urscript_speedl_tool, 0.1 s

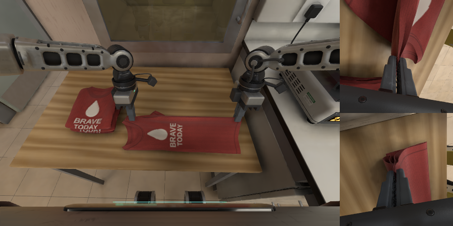R 246 435 273, 0 95 -30, -1 -30 -95, 3. L -138 435 277, 0 95 -30, -1 -30 -95, 4. Base. Head 0 56. Camera 1262, 0 83 56, 100 0 0

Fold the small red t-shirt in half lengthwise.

speedl(in_tool([-0.001, -0.045, 0.029, -0.07, 0.00, 0.00]), a=5) # right
rq_move(255) # right
speedl(in_tool([0.000, -0.053, 0.030, -0.13, 0.01, 0.00]), a=5) # left
rq_move(255) # left
set_base([0.000, 0.000, 0.00])
set_head([0.00, 0.00])
